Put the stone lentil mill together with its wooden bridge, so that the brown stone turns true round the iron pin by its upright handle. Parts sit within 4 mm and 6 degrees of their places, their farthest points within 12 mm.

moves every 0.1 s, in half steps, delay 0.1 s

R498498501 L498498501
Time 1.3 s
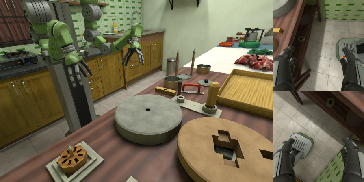C527 R425564427523597500497500400126t518426647i518574647m482574647r482426647e364543474 L492564493484583447416516552126t518574647i518426647m482426647r482574647e438547551

R498494501 L498494501
R498480501e500482500 L498480501e500482500
R498462501e500466500 L498462501e500466500
R499450503e500454500 L499450503e502454499
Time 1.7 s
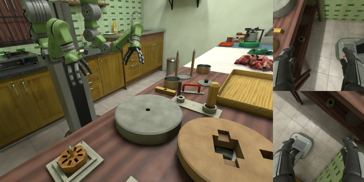C527 R426561427523597500497500400126t518426647i518574647m482574647r482426647e365541474 L492561493483583447416516552126t518574647i518426647m482426647r482574647e438546551

R499448503e502450499 L499448503e502452499
R498452501e500452500 L498450501e502452499
R498462501e500460500 L498460501e498458501
R498478501e500478500 L498478501e496472501
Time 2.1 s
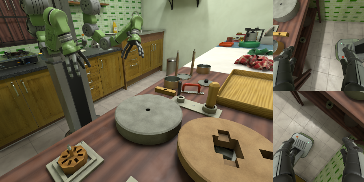C527 R425551427523597500497500400126t518426647i518574647m482574647r482426647e365531474 L492550493483583447416516552126t518574647i518426647m482426647r482574647e439535551

Re498490501
hold
hold
hold
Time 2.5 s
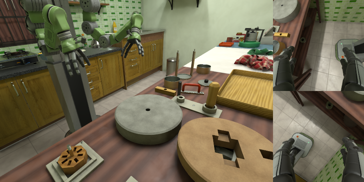C527 R425549427523597500497500400126t518426647i518574647m482574647r482426647e364527474 L492549493483583447416516552126t518574647i518426647m482426647r482574647e438532551

B501497502
B505491509
B511482518
B517473526
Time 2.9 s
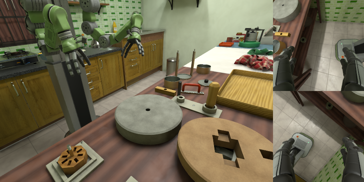C527 R427549426523597499498500400126t518426647i518574647m482574647r482426647e365527473 L492549493484583446415516550126t518574647i518426647m482426647r482574647e438532550

L499500490 B523464534
B527457541
B531451547
B534447551
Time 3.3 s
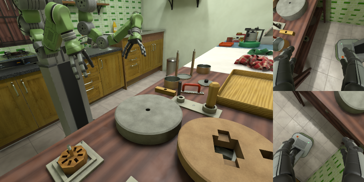C527 R438549413523597502509500400126t518426647i518574647m482574647r482426647e371527455 L495549487490583445410516541126t518574647i518426647m482426647r482574647e436532539

B536444555
B537443556
B538443557
B537444555
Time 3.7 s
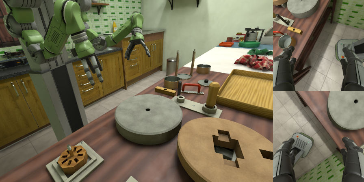C527 R457549397522597506525500403126t518426647i518574647m482574647r482426647e383527428 L502548479499583445405516526126t518574647i518426647m482426647r482574647e434532521

B535446553
B532450548
B529456544
B524463537
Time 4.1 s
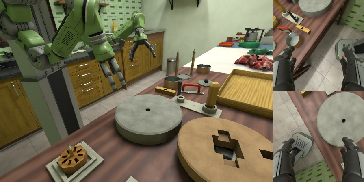C527 R477549384521597510539501408126t518426647i518574647m482574647r482426647e400527404 L509549471507583445402516511126t518574647i518426647m482426647r482574647e436532503

B518470529
B513478521
B508487512
hold
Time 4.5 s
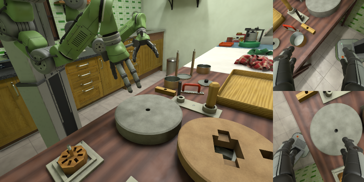C527 R489549379520597511547501412126t518426647i518574647m482574647r482426647e411527391 L513549469512583446401516503126t518574647i518426647m482426647r482574647e438532494

hold
hold
hold
hold
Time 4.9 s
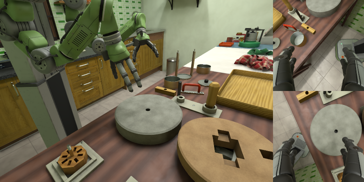C527 R488549380520597511547500412126t518426647i518574647m482574647r482426647e412527390 L513549470512583446401516503126t518574647i518426647m482426647r482574647e438532493

hold
hold
hold
hold
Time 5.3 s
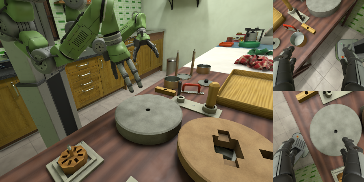C527 R489549379520597511547500412126t518426647i518574647m482574647r482426647e412527390 L514549469512583446401516503126t518574647i518426647m482426647r482574647e438532493

hold
R499498503497494499500t500504500i500496500m500496500r500504500
R501500502497486499500t500510500i500490500m500490500r500510500
R504500501494472495500t500512500i500488500m500488500r500512500
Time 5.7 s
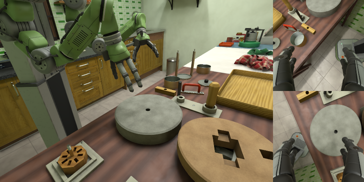C527 R489549379520597511550499413126t518428647i518571647m482571647r482429647e412527390 L513549469512583446401516503126t518574647i518426647m482426647r482574647e438532493

R506498500490458495500t500510500i500489500m500489500r500511500
R512496505485442492500t500507500i500489500m500489500r500511500
R515496508482430491500t500506500i500489500m500489500r500511500
R521498508478420490500t500505500i500489500m500489500r500511500
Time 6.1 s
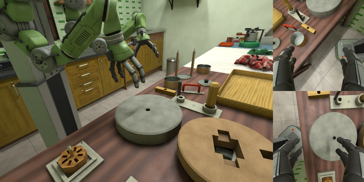C527 R491549380521597510576490436100t518441647i518557647m482557647r482443647e413526390 L513549469512583446401516503126t518574647i518426647m482426647r482574647e438532493

R528496510476412489500t500506500i500489500m500489500r500511500
R535496512474410489500t500507500i500489500m500489500r500511500
R540496513471410488500t500508500i500489500m500489500r500511500
R543496516470410490500t500509500i500489500m500489500r500511500
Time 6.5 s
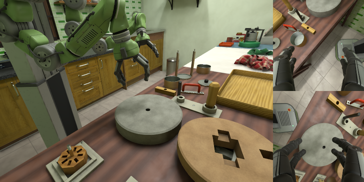C527 R498548382523597506597477497080t518449647i518544647m482544647r482456647e416525389 L513549469512583446401516503126t518574647i518426647m482426647r482574647e438532493

R545496517468410491500t500509500i500488500m500488500r500512500
R547494517469410493500t500509500i500488500m500488500r500512500
R549494516467410494500t500508500i500488500m500488500r500512500e530484503
R551494518467412494500t500511500i500494500m500494500r500506500e529480506 Le500500500
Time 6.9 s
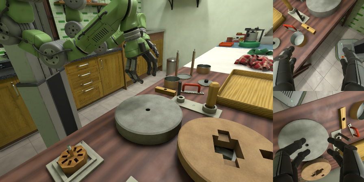C527 R509548385526597499575480563056t518460647i518531647m482531647r482469647e423522389 L513549469512583446401516503126t518574647i518426647m482426647r482574647e438532493

R550496518465412496500t500512500i500495500m500495500r500505500e535488506
R550496518464412499500t500512500e536490508 Le503504501
R550496518463412501500t500506498i500488497m500488497r500512497
R550494518463412501500t500502500i500499500m500499500r500501500
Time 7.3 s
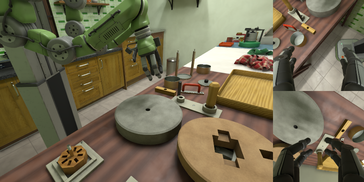C527 R520547389530595493521501598036t518473647i518525647m482525647r482475647e430519391 L513549469512583446401516503126t518574647i518426647m482426647r482574647e438532493

R550496518461412502500t500502500i500501500m500501500r500499500
R550496518459414504500
R550496518460414506500
R549498516459414509500
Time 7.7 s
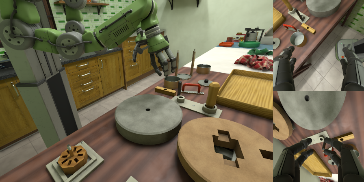C527 R531546393533593485458529586032t518476647i518524647m482524647r482476647e437515393 L513549469512583446401516503126t518574647i518426647m482426647r482574647e438532493

R549502516459414509500
R547504517457414511500
R545506516458416513500
R542510514457416516500
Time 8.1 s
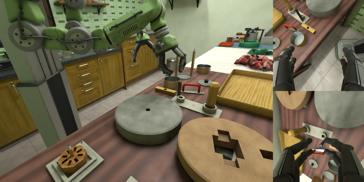C527 R542547396537591479415542533032t518476647i518524647m482524647r482476647e445511396 L514549469512583446401516503126t518574647i518426647m482426647r482574647e438532493

R538514513457416516500
R528516510457418517500
R521520506460418519500
R511520503464422519500
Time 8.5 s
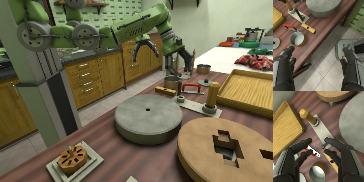C527 R550550399539588474411529466032t518476647i518524647m482524647r482476647e451508399 L514549469512583446401516503126t518574647i518426647m482426647r482574647e438532493

R504518501468428518500
R500512500473440515500
R497508499479454513500
R497504499486470509500
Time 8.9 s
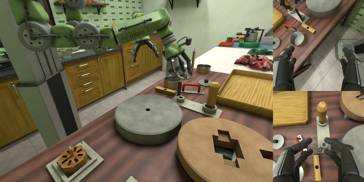C527 R552554399540588474436507424032t518476647i518524647m482524647r482476647e452508399 L513549469512583446401516503126t518574647i518426647m482426647r482574647e438532493

R497502499491482505500
R497500499496490501500
hold
R497500499500500500500
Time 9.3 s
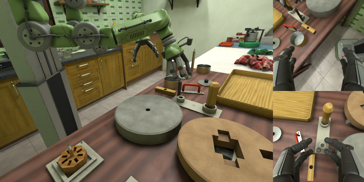C527 R552555399540588474446500416032t518476647i518524647m482524647r482476647e451507399 L514549469512583446401516503126t518574647i518426647m482426647r482574647e438532493

hold
hold
R498502501
R500508500
R499518498500502500500
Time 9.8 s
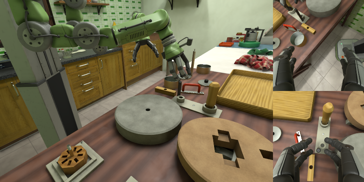C527 R552555399540588474446500416032t518476647i518524647m482524647r482476647e451507399 L513549469512583446401516503126t518574647i518426647m482426647r482574647e438532493

R499526498
R499530498
R499528498502500499500
R497520499
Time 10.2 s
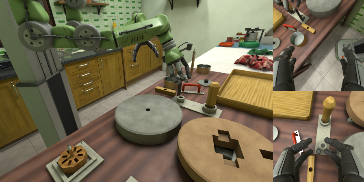C527 R552560399540588473445499417032t518476647i518524647m482524647r482476647e452509399 L513549469512583446401516503126t518574647i518426647m482426647r482574647e438532493

R497510499
R498504501
hold
hold
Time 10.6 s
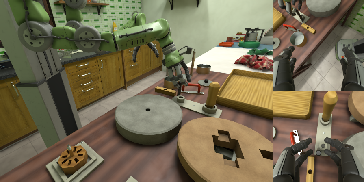C527 R552564399540588474445500417032t518476647i518524647m482524647r482476647e452511399 L513549469512583446401516503126t518574647i518426647m482426647r482574647e438532493

hold
hold
hold
R495496497
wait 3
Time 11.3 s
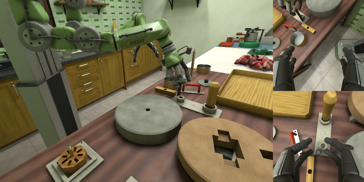C527 R552563399540588474445500416032t518476647i518524647m482524647r482476647e451511399 L513549469512583446401516503126t518574647i518426647m482426647r482574647e438532493

Rm500491500r500509500
hold
Rm500490500r500510500
Rm500489498r500511498
Rm500489498r500511498
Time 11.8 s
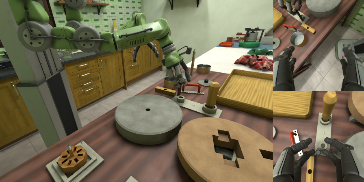C527 R552563399540588474445500416032t518476647i518524647m482516647r482484647e451511399 L513549469512583446401516503126t518574647i518426647m482426647r482574647e438532493

Rm500488497r500512497
Rm500488496r500512496
hold
hold
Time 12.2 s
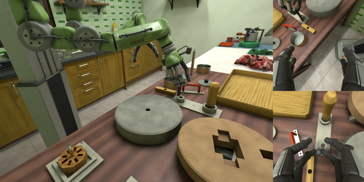C527 R552563399540588474445500416032t518476647i518524647m482513647r482487647e451511399 L513549469512583446401516503126t518574647i518426647m482426647r482574647e438532493

R497496499
R497488499
R497470499
R496454499500502500500
R482438491500508500500
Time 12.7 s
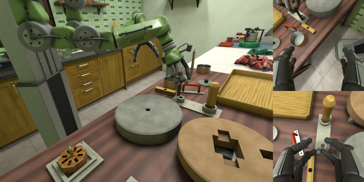C527 R552559399540588474445500417032t518476647i518524647m482513647r482487647e451510399 L514549469512583446401516503126t518574647i518426647m482426647r482574647e438532493

R468430478500514500500
R446442462500524500500
R430460450499532503500e467506489
R424476444499538503500e467524489
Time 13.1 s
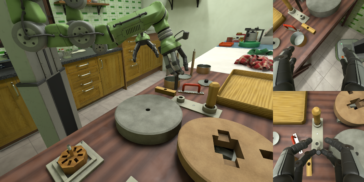C527 R544547393537588469435501424032t518476647i518524647m482513647r482487647e447506398 L514549469512583446401516503126t518574647i518426647m482426647r482574647e438532493

R424482444500540500500e469532489 Le498494501
R424486444500538500500e469530489 Le497488499
R422488445499538503500e471524488 Le500492500
R422494445499538503500e471518488 Le502498499
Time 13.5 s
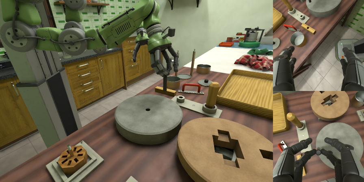C527 R528544382527588461417501444032t518476647i518524647m482513647r482487647e439512395 L513549469512583446401516503126t518574647i518426647m482426647r482574647e438531493

R425496446499538503500
R430504448499536503500
R435514453499534503500
R451526465500526500500
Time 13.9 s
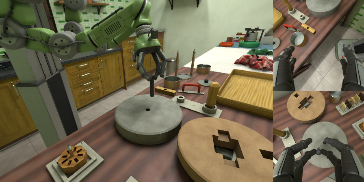C527 R513544371516588455405500467032t518476647i518524647m482513647r482487647e432515392 L513549469512583446401516503126t518574647i518426647m482426647r482574647e438531493

R470534478500516500500
R486526490
R493514498499502503500
hold
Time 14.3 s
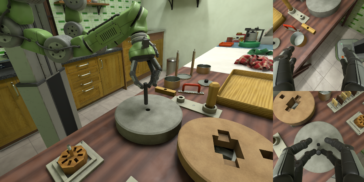C527 R508549366511588454403500477032t518476647i518524647m482513647r482487647e427518391 L513549469512583446401516503126t518574647i518426647m482426647r482574647e438531493

R498500501
hold
hold
R499500496
R500500494
